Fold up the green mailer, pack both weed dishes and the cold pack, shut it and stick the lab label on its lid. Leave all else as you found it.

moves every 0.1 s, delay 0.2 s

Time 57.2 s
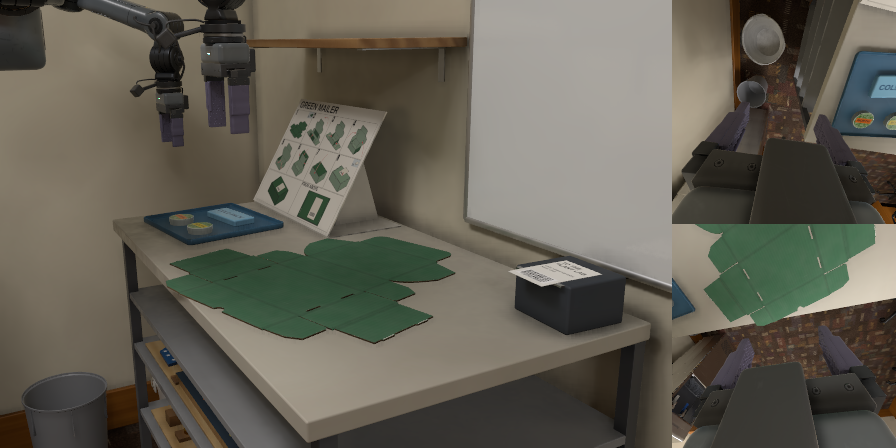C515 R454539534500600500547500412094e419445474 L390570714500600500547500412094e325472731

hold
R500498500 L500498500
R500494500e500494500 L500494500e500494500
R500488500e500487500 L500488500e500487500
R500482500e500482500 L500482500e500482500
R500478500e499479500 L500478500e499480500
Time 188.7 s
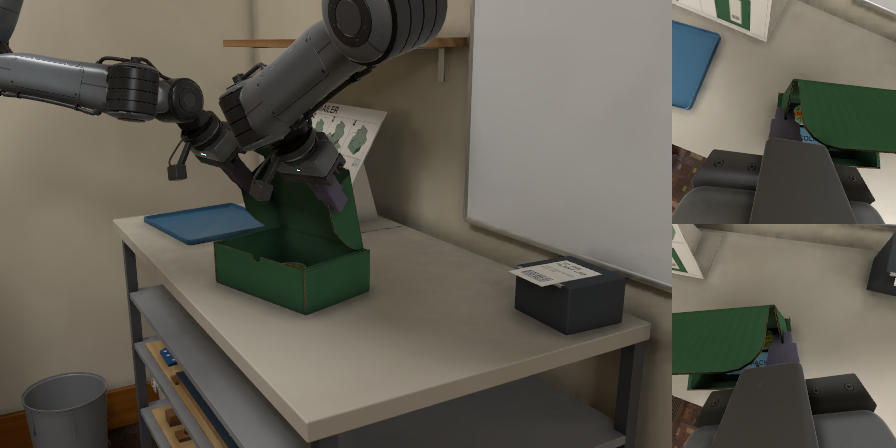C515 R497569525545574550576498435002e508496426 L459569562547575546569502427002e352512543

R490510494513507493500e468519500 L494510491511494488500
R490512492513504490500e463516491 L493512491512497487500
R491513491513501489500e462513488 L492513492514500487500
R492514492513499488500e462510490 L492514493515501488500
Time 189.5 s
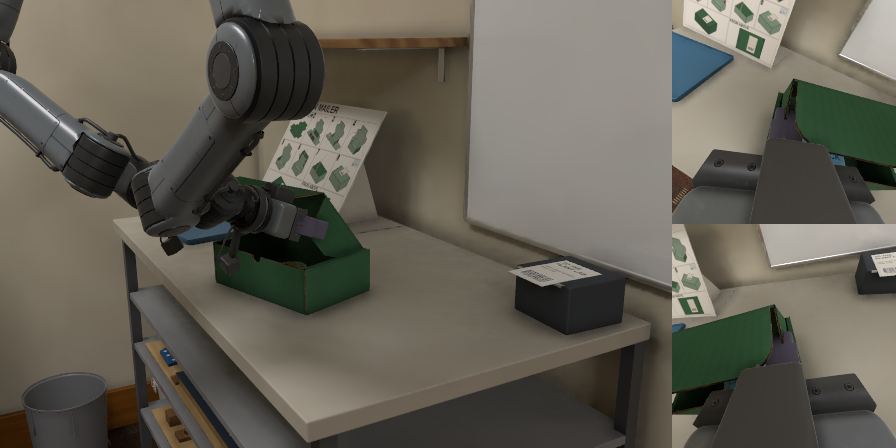C515 R491578520568535565567505426002e479511427 L454579555562535570576496435002e356512535

R496511495507499493500e473507511 L497510497508500494500
Re490502504
hold
hold
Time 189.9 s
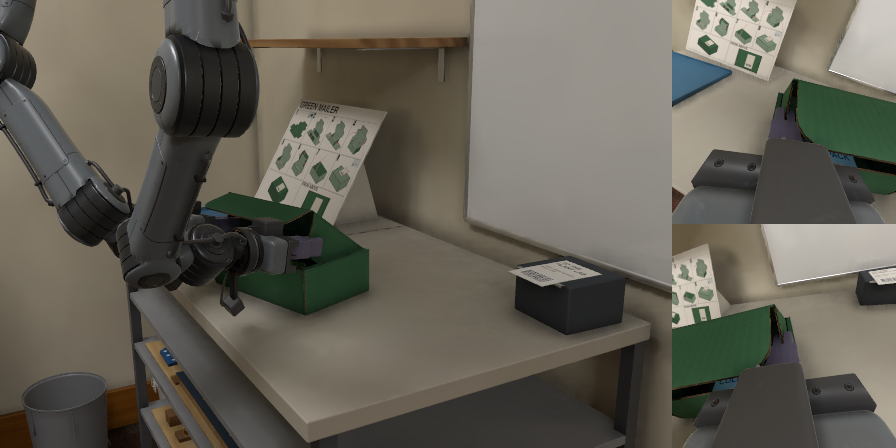C515 R489583519571516569569504428002e463515431 L452584554567516573574497433002e367513526

L500500501501500500514
hold
hold
hold
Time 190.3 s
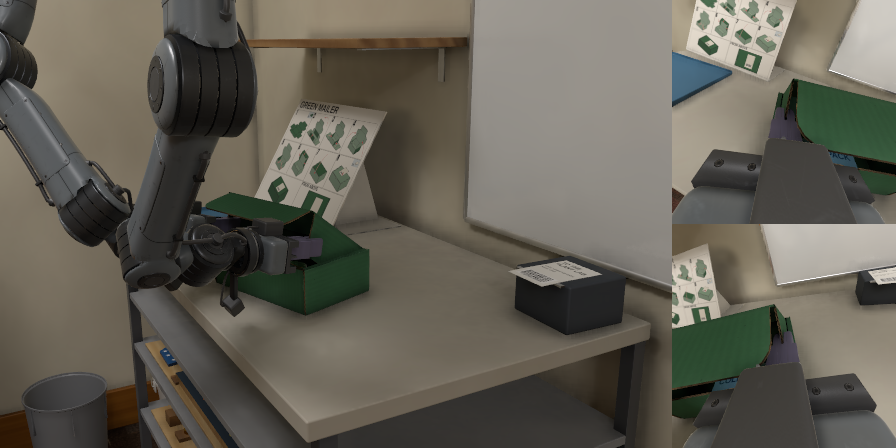C515 R489583519571516569569504428002e463515431 L452584554567516573574497433002e367513526

R499500500500499500500
hold
hold
hold
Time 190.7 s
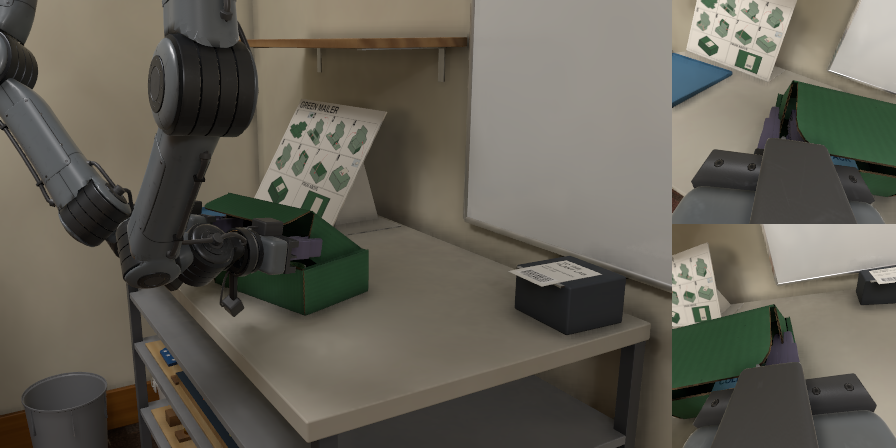C515 R489583518570516569570504428002e463515431 L452584554567516573574497433016e368513526

L498499497
L486496486e487493488
L474494478499502500496e475488486
L472493493497507502500e456491514
L479492516496513504493
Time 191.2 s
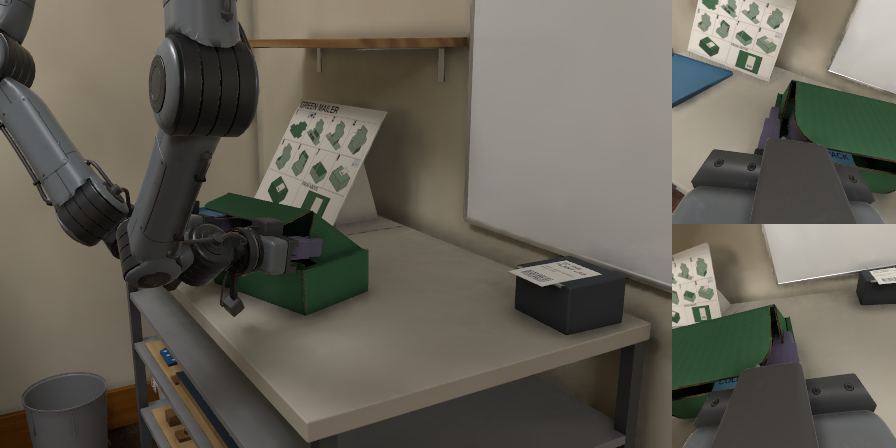C515 R489583519570516569570504429002e463515431 L448583550567516573574497433016e362510523

L483491528495516505500
L486490527493515505497
L500488523490510507500
L515484520487506508495
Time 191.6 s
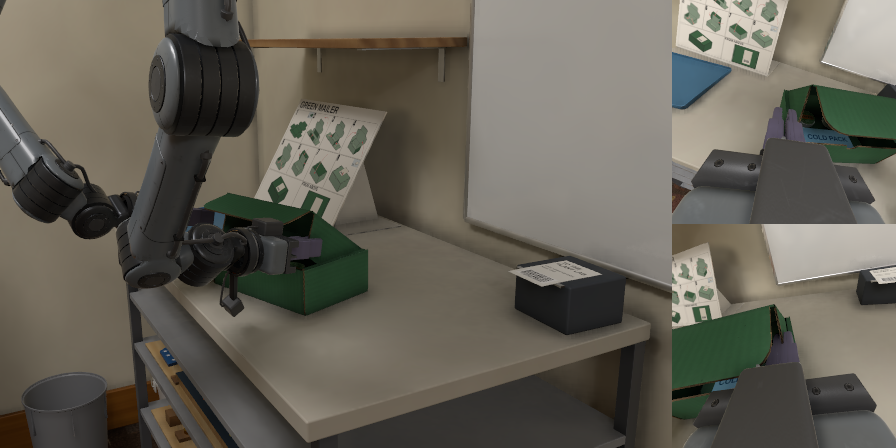C515 R489583519570516569570504429002e463515431 L440580555576523560563496422008e344508539

L523482517485504509500
L523483516484503509500
L525487510484503509500
L526491504485504509500
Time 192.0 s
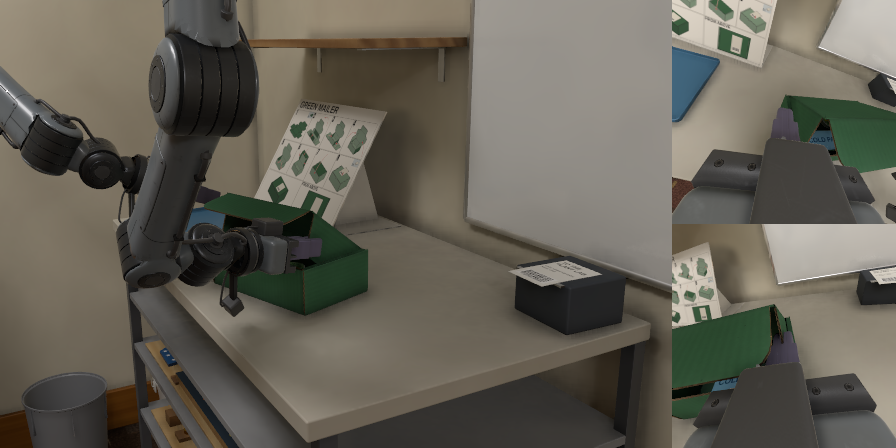C515 R489583519570516569570504429002e463515431 L445572565578546543554486417000e333502562

L528496498485504509500e514507520
L528500493485503509500
L530501490484503510500
L530502488484503510500
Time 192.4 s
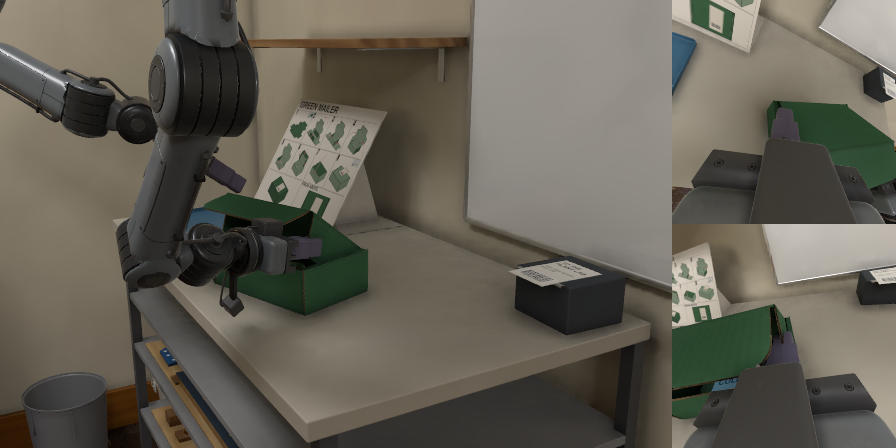C515 R489583519570516569570504429002e463515431 L457569566572564527552475419000e338504570

L530503489485503509500
L528504488484503509500
L528507487484504510500
L527510485485504510500
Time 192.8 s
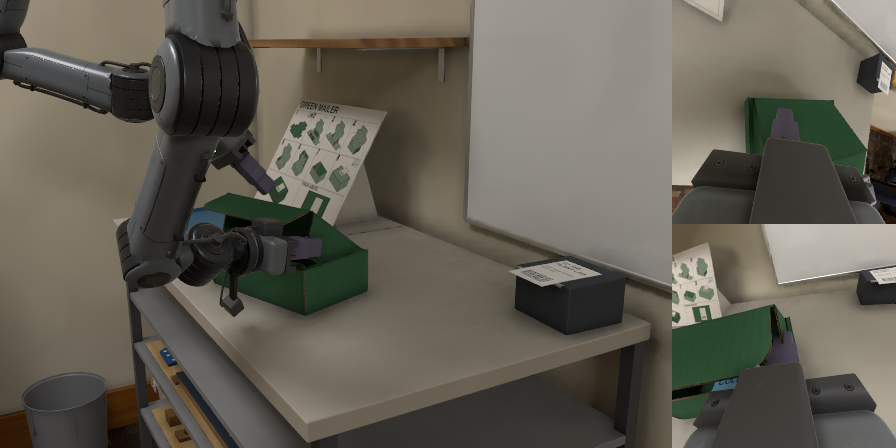C515 R489583519570516569570504429002e463515431 L470570561562578507553464423000e350510572

L525512483484503509500
L521514482484503509500
L515518481487503508500
L509520481490503506500
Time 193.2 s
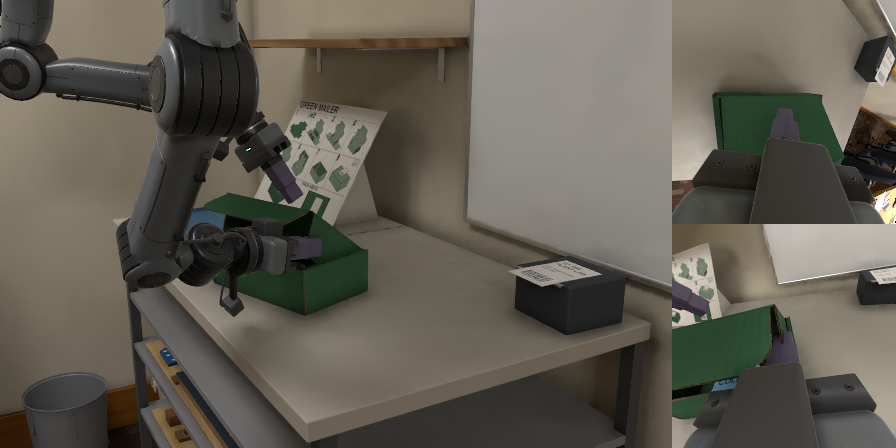C515 R489583519570516569570504429002e463515431 L481575554550585486556455430000e368517564

L503514488
L501504496
hold
hold
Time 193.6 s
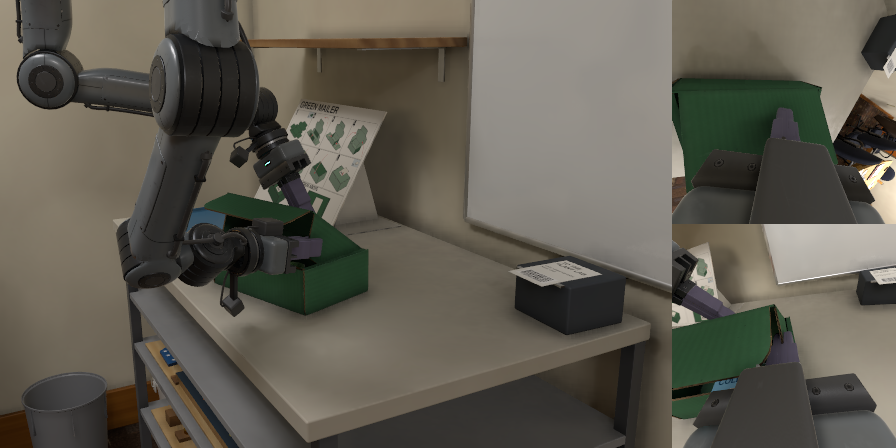C515 R489583518570516569570504428002e463515431 L485581548544586474557451434000e375519561

R500500500501500500514
L500501499
hold
hold
hold
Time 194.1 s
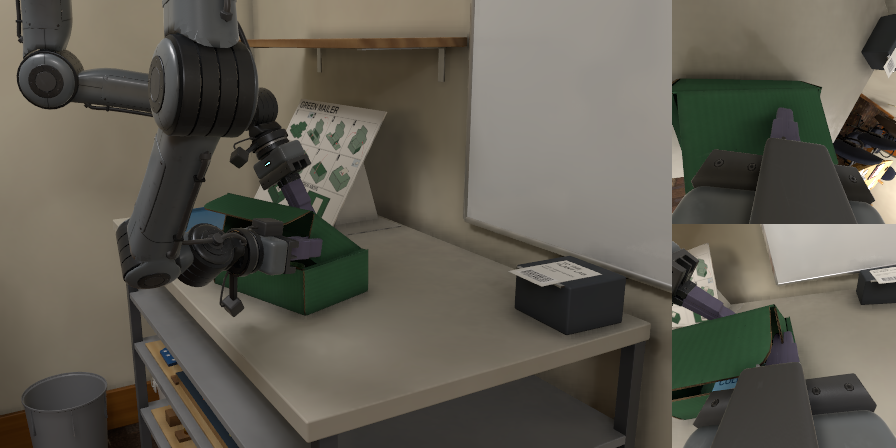C515 R489583519570516569570504428002e463515431 L485581548544586474557451434000e375519561

hold
hold
hold
R491498492e493498492
R476495477e479493478
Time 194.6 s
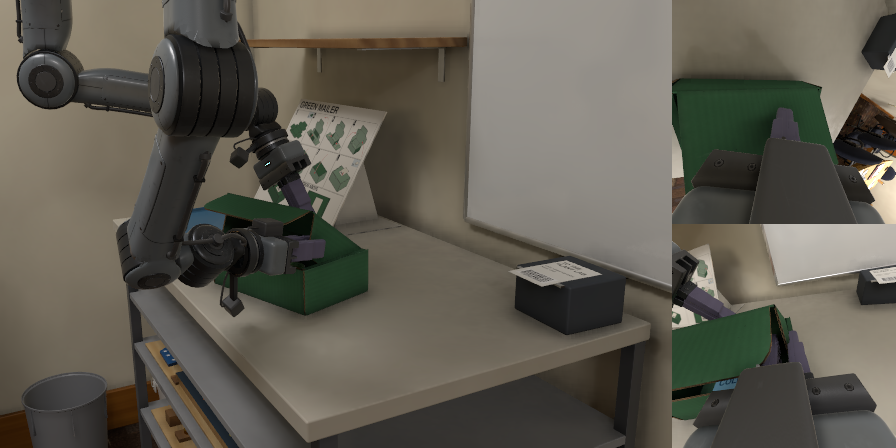C515 R489583519570515569570505428016e463515431 L485581548544586474557451434000e375519561

R464493466500497500492e472487468 L499501498
R459491466500492499500e475483465 L497502497500499500500
R460486477500488498484e484482465 L497503497500498500500
R461478491500486498500e498483469 L496504496
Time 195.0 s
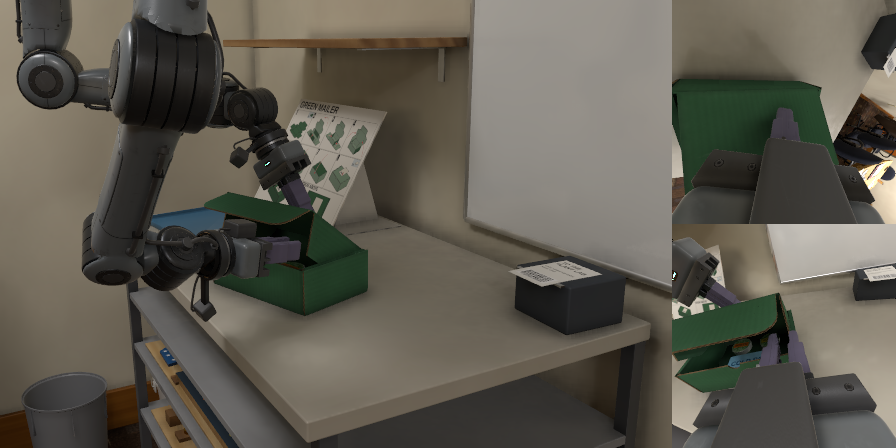C515 R475580507566515573574504433012e453510419 L484581548544586475558451434000e375519560

R465473508501485498500 L496504497500499501500
R471471523501485498500
R478479536501485498500
R484493545500486498500
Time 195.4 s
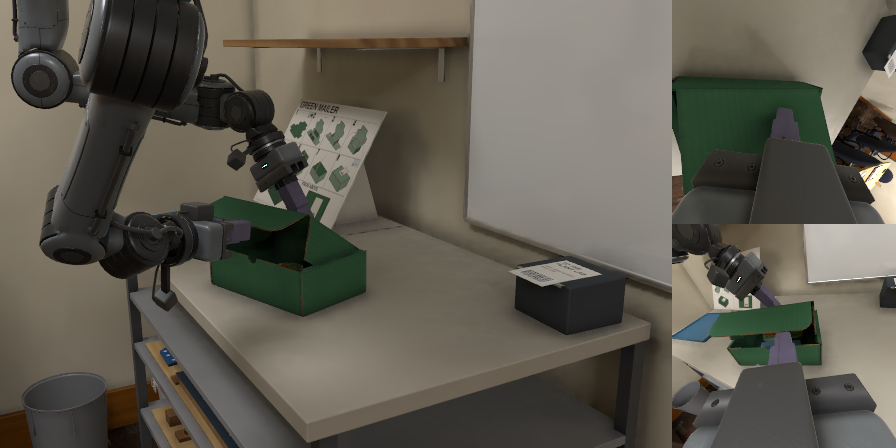C515 R461571508552514585585502448000e454505410 L484581547544586475559451435000e373519560

R491502538500489498500
R496502519
R498501503500498500500
hold
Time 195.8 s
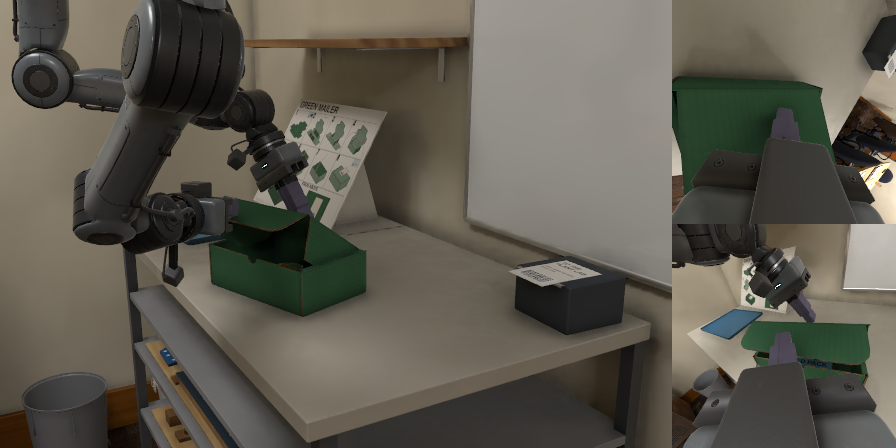C515 R456568524536512592593500463000e462508414 L484581547544586475559451435000e373519560

hold
hold
R500507499
R501514500
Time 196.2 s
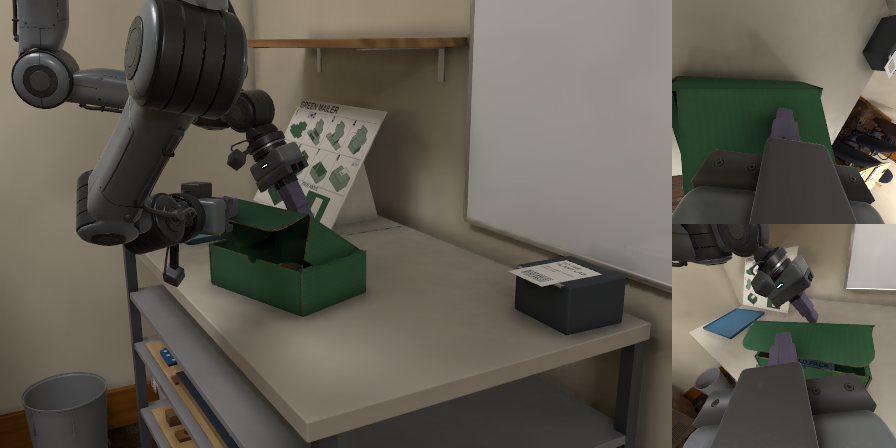C515 R455568524536512593593500464000e462508414 L484581547544586475559451435000e373519560

R502516502
R504514504
R506512507 L499501500
R508511509
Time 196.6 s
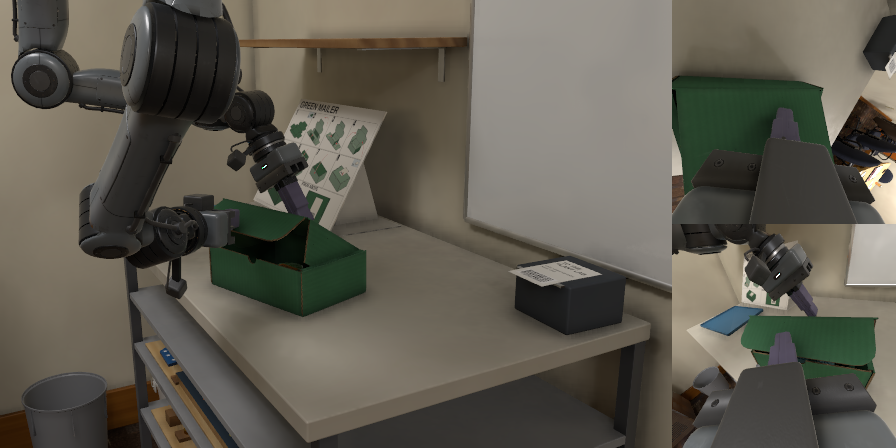C515 R456574525536512593593500464000e460510418 L483582547544586475559451435000e373519560

R510509510
R511506512
R512503513500501500500
R511501512
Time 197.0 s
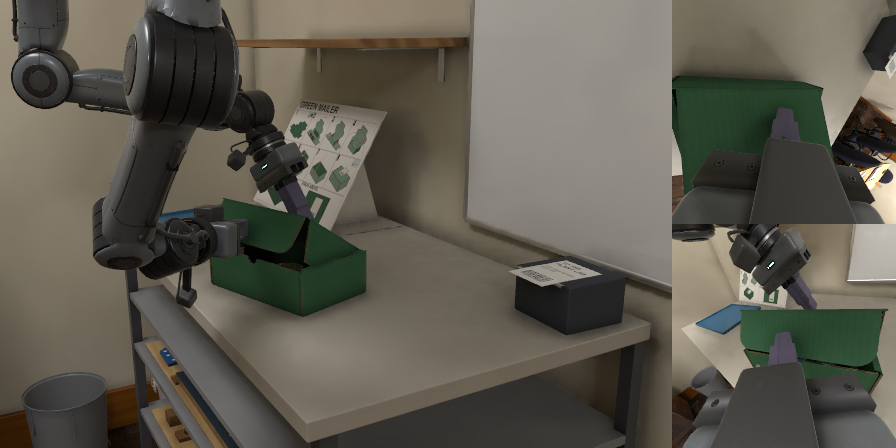C515 R460578528535512593593500464000e460512421 L484582547544586475559451435000e373519560

R507500508
R504499504
hold
hold
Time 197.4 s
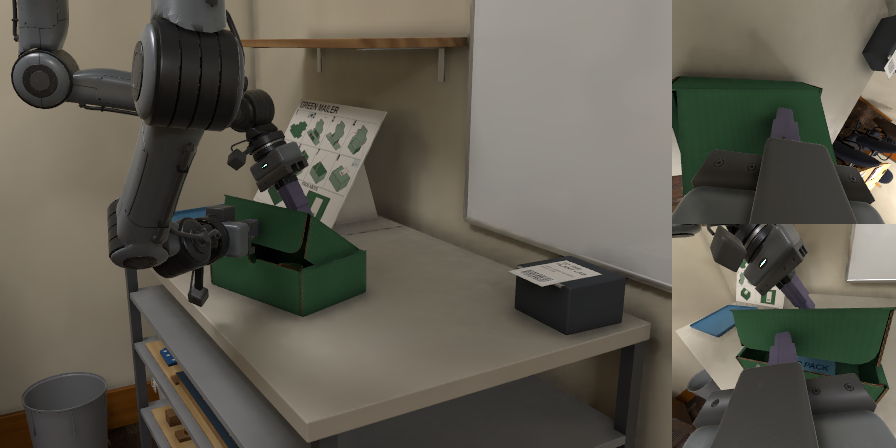C515 R463579531536512592593500464000e461512423 L484581547544586476559451435000e373519560

R501503501 L497505497
R500507501 L495507495
R499509500 L493510494
R498509499 L492511494
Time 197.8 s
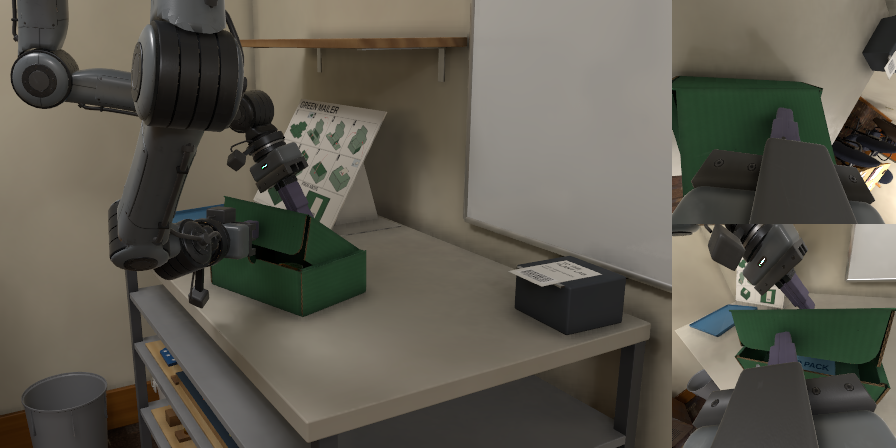C515 R463580531536512592593500464000e460513423 L484582547545586476559451436000e373518560

R497509498 L492513494
R498508498 L493514494
R499503500 L494513495
hold
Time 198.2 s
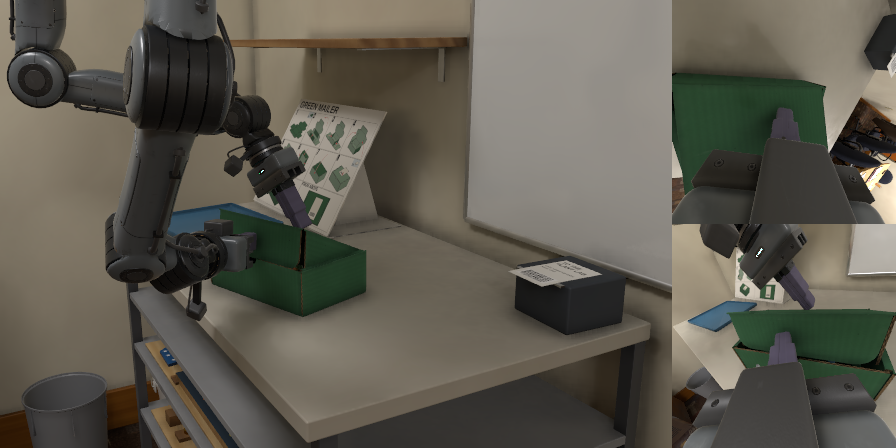C515 R461585530536513592593500464000e457514426 L483584545545586476559451436000e371518560

hold
R497489485e507495487
R494481469502501501500
R498486468504504506500 L498507497500501501500
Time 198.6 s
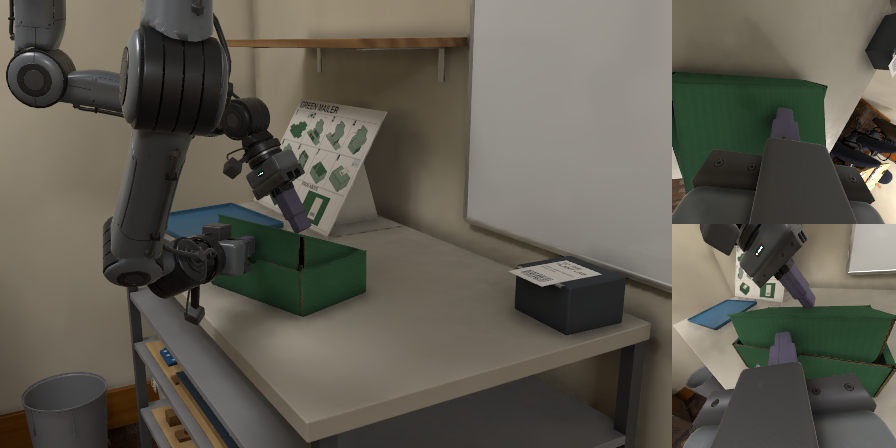C515 R461584528536512592593500463000e457513425 L482585545545586475559451435000e371518560

R506492478507508510510 L499507499500502500500
R516495481509510512507 L500508501
R522496477509510513500 L500508501
R525496474509510513500 L500508501
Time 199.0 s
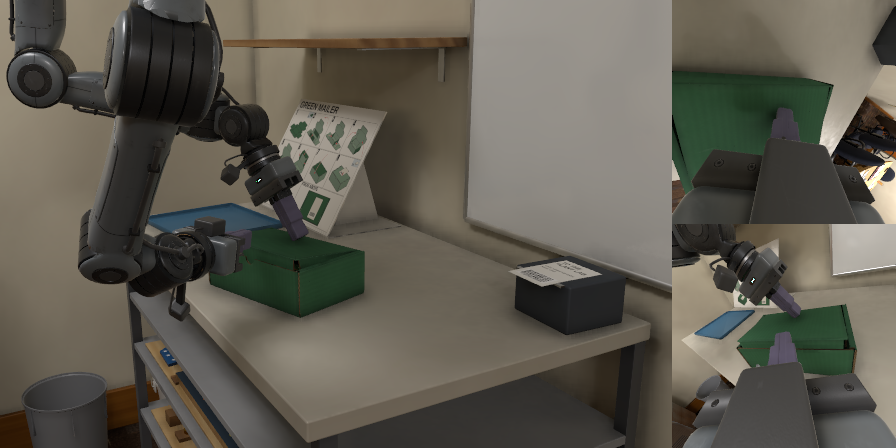C515 R463579516544509589588516455000e454510417 L481588544544586474558451435000e372518560

R525496474509510513508 L500508501
R525497474508510513500
R525497475508510513505e496494490
R525496475508511513500e497494490
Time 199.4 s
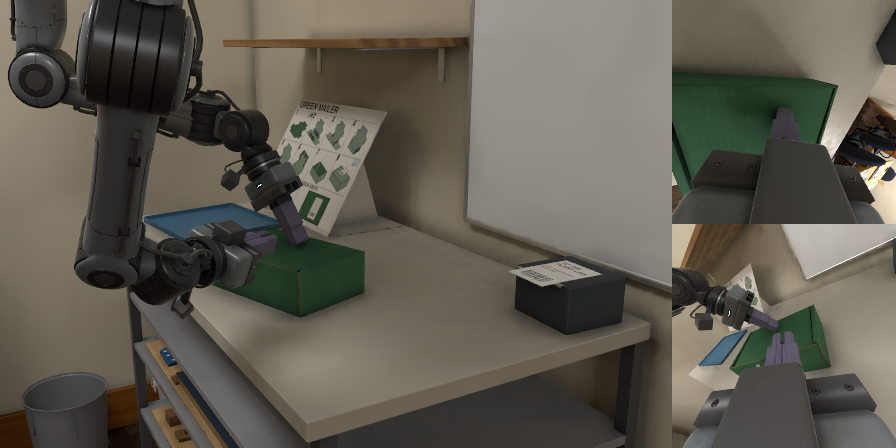C515 R472578506554507584577537447004e452507413 L481590544544586474558451435000e372518560

R526496476509511513504 L500502501
R527498478509510513500 L498491503
R529499482508510512504 L496480506500500501500
R530500488508510512500 L491481514496500502500e498499502
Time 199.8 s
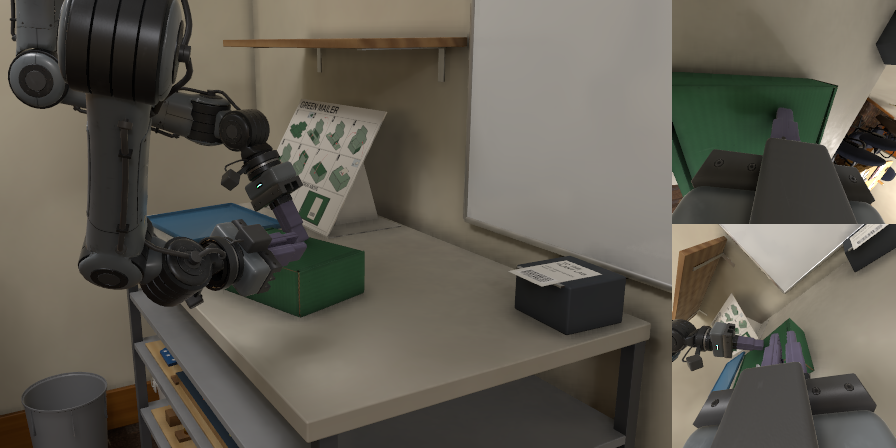C515 R485576494566509575556560443011e450503407 L481588544544586474558451435000e372518560

R532502493509510513503 L485489523493500503500
R534504498509510513500 L481495528492500504500
R534505499508510513503 L481498525493500505500
R535505499508510513500 L489500515495500503500
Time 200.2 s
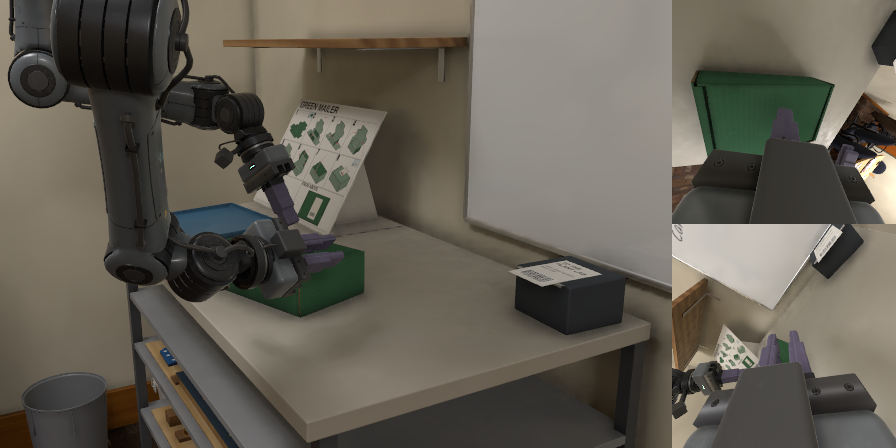C515 R499577490574513565535576445018e450502406 L475582553540586467560449439000e371518562

R536505499508510513504e509503502 L496501505
R536505499508510513500e510503502
R536504499508510513503e509502502
R535504499508510513500e508502503
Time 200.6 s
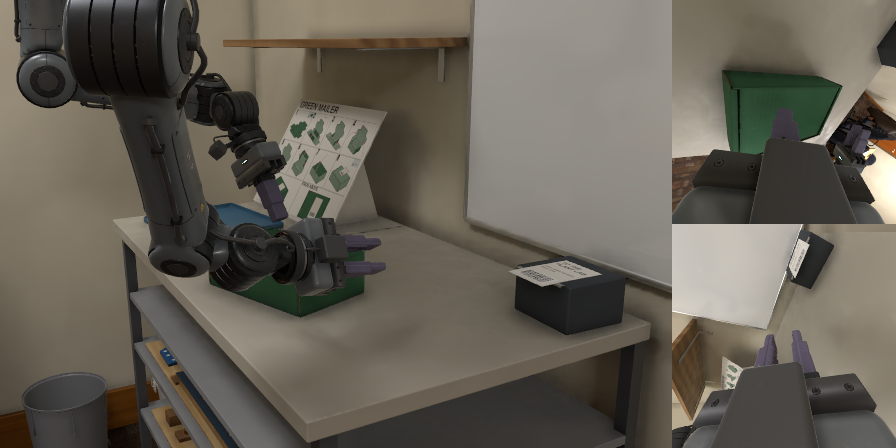C515 R513579490580520557514586451025e452503407 L472583557538585464562448441000e372518564

R535505499508510513503e509502503
R536505499508510513500e510502503
R535505499508510513504e511502503
R533504499508510513500
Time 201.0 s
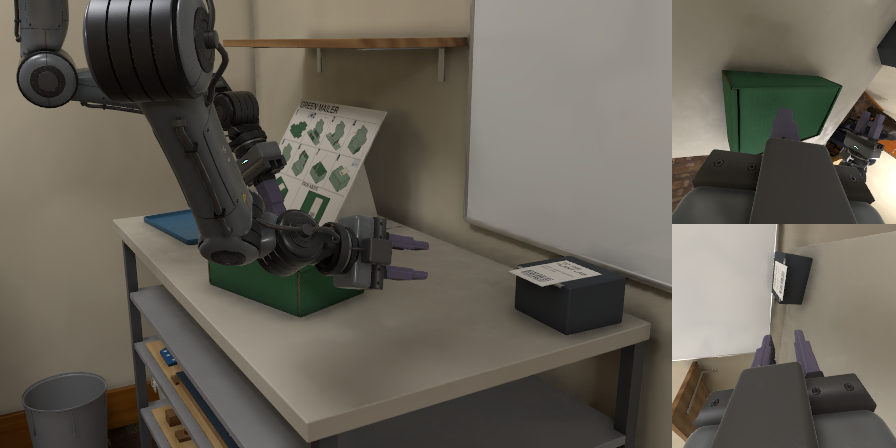C515 R529581489583529548489592463031e456504408 L472582557538585464562448441000e372518564

R531504500508510513500
R531506502507508511500
R532508505505506508500
R537513510503503504500
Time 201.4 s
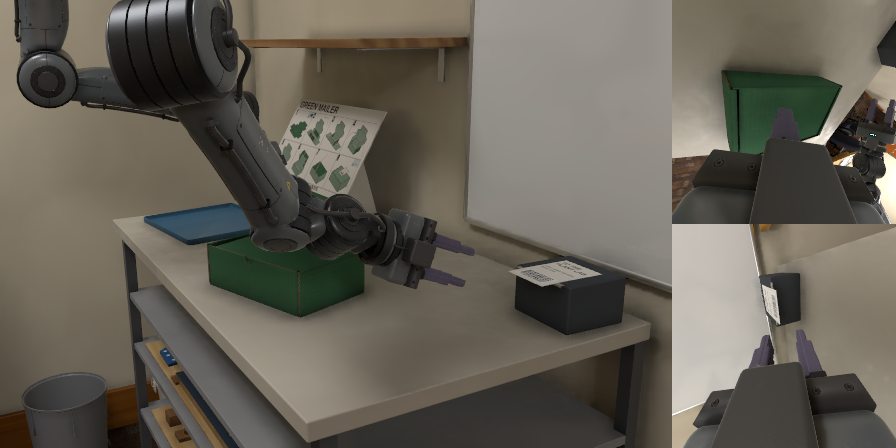C515 R543583489583539539467592478035e461506410 L472582557538585464562448441000e372518564

R538517514
R525511511
R508503503
hold
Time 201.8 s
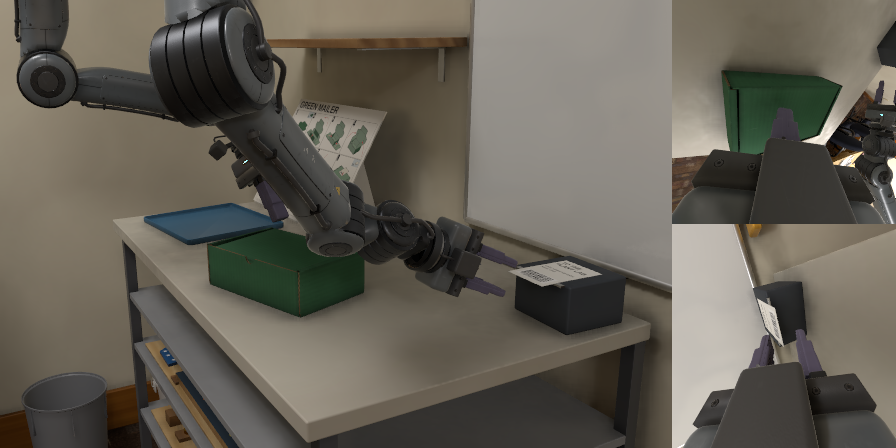C515 R559589493583542538462591483035e468510419 L472582557538585464562448441000e372518564

hold
R500500501
hold
hold
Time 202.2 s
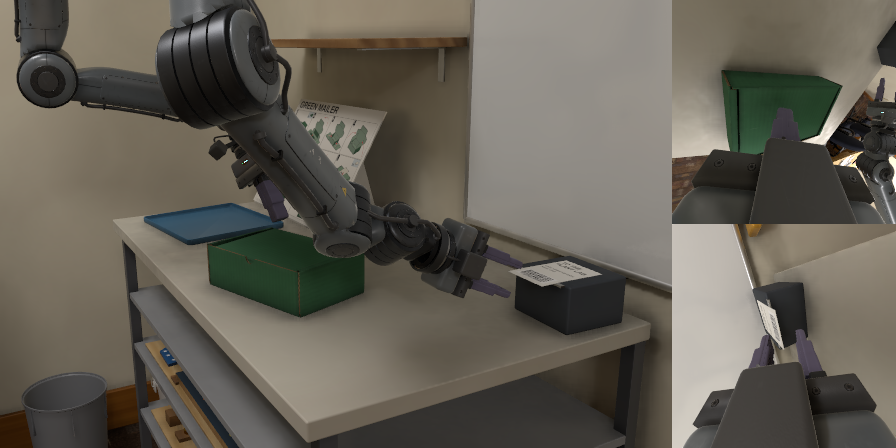C515 R560589493582542538462591483035e469511420 L472582557538585464562448441000e372518564

R500501501
hold
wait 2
R510501505e509501506
R520502510500501500500e514503513
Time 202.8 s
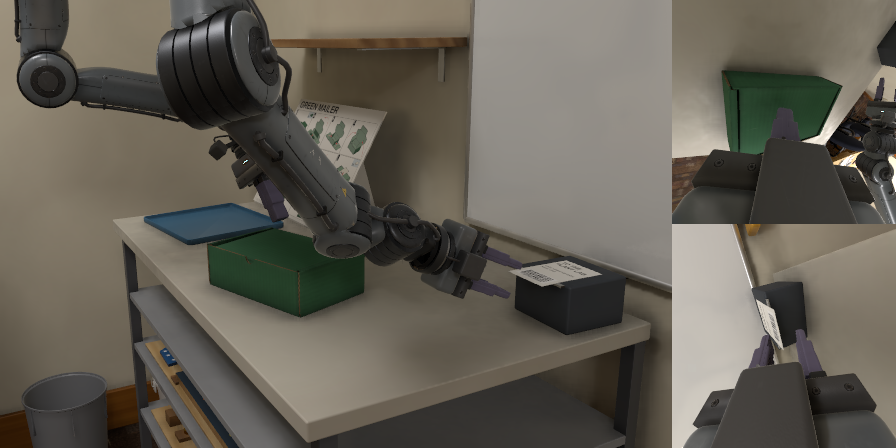C515 R559589493582542538462591483035e469511421 L472582557538585464562448441000e372518564

R525502512
R521503510500501500484
R512500505
R504497502500500501466
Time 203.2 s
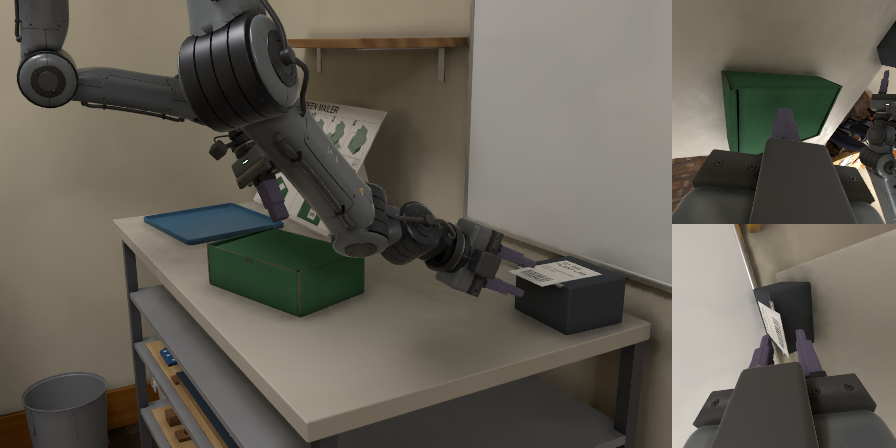C515 R567590497583542537462591483035e474512425 L472582557538585464562448441000e372518564

R501496500
R501495500
hold
hold
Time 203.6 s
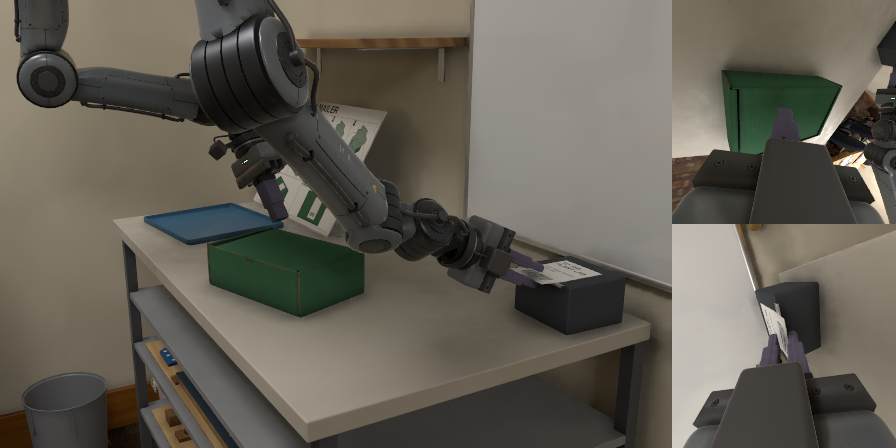C515 R570589498583543537461590483008e475512427 L472582557538585464562448441000e372518564

R499501499500500500500
hold
hold
R498496499
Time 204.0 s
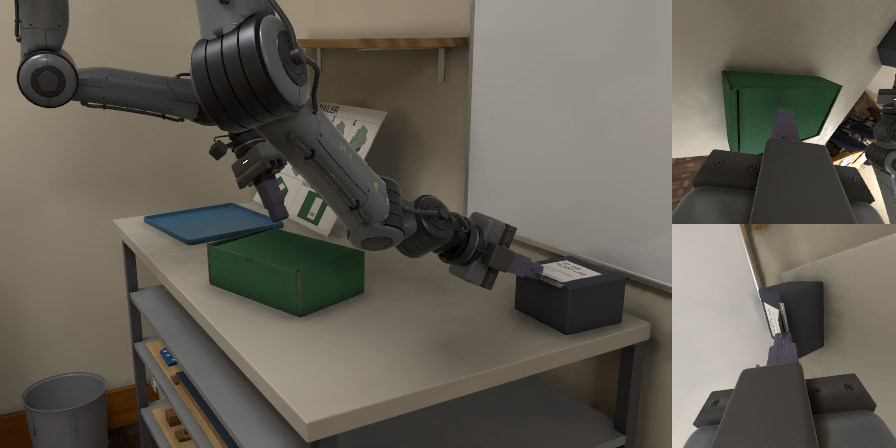C515 R570588498583542537462591483000e476512426 L472582557538585464562448441000e372518564

R497491499
R497489499
R498486499
R490475496
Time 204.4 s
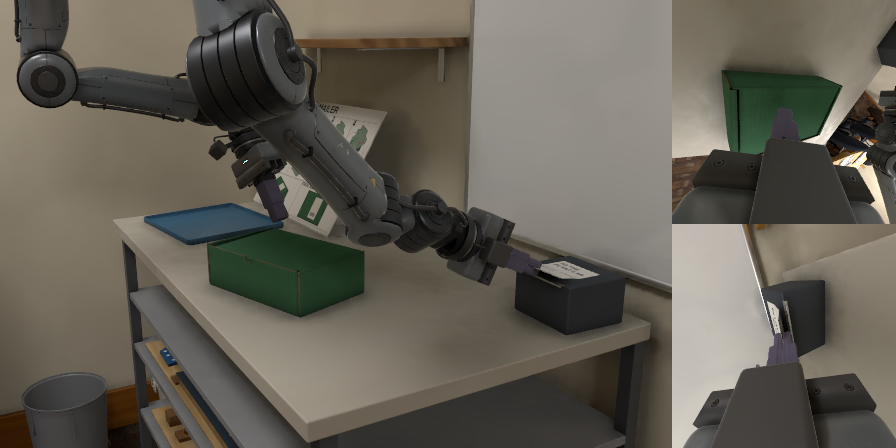C515 R569586498583542537461591483000e475512425 L472583557538585464562448441000e372518564

R480465494e492486469
R468468499500498500500
R461476507500496500500
R456487514500495500500
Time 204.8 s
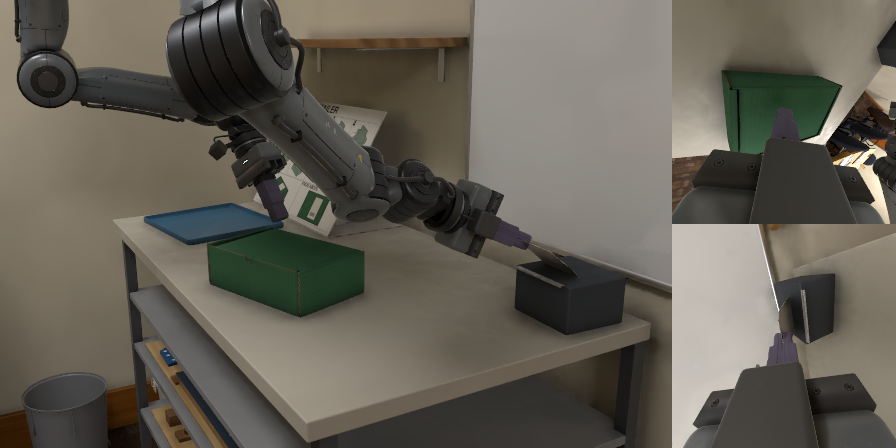C515 R561573497582543538461590483000e471506413 L472583557538585463562448441000e372518564

R455496517500494499500
R454500519500494499500e484501500
R454500520500494500500e485502501
R455500520501494500500e483502502
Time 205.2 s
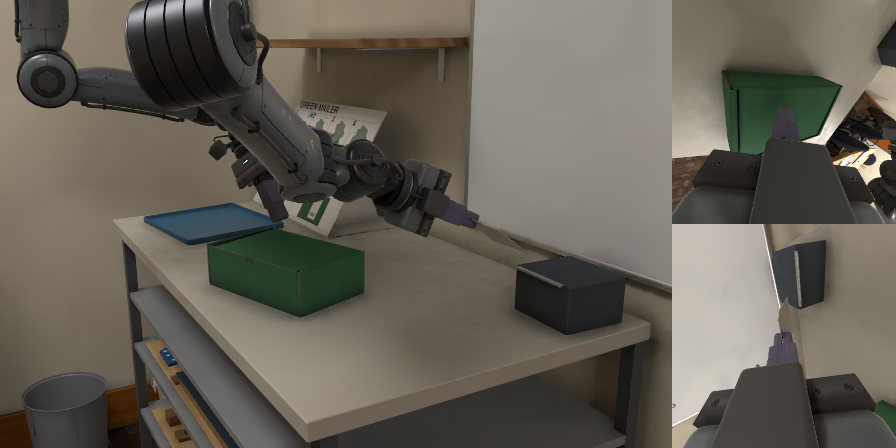C515 R544569503579542543463591480000e465505410 L472582557538585464562448441000e372518564

R454501519501495500500e482503504
R454501519500495500500
R455500519500494500500
R455500519500494500500
